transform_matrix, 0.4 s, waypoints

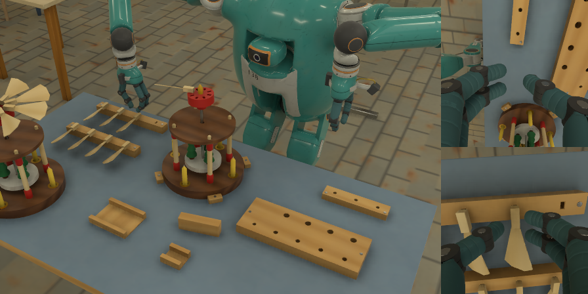R 357 -373 835, -3 7 -100, -4 100 7, 22, tips 0 -20 145, 12 19 147, -12 19 147. L 369 315 1019, -9 -2 -100, 99 10 -9, 18, tips 0 18 145, 12 -17 146, -12 -16 146. Base. Camera 1414 628 1709, -68 -43 -59, -53 85 0
right matrix: -0.999 -0.045 -0.031 0.357 -0.047 0.997 0.069 -0.373 0.028 0.070 -0.997 0.835; gripper: 0.022; thumb: 0.000 -0.020 0.145; index: 0.012 0.019 0.147; middle: -0.012 0.019 0.147
left matrix: -0.102 0.991 -0.090 0.369 0.995 0.101 -0.015 0.315 -0.006 -0.091 -0.996 1.019; gripper: 0.018; thumb: 0.000 0.018 0.145; index: 0.012 -0.017 0.146; middle: -0.012 -0.016 0.146
base: 0.000 0.000 0.000

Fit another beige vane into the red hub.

right matrix: -0.999 -0.045 -0.031 0.358 -0.047 0.997 0.069 -0.371 0.028 0.070 -0.997 0.804; middle: -0.012 0.019 0.146
left middle: -0.012 -0.017 0.146
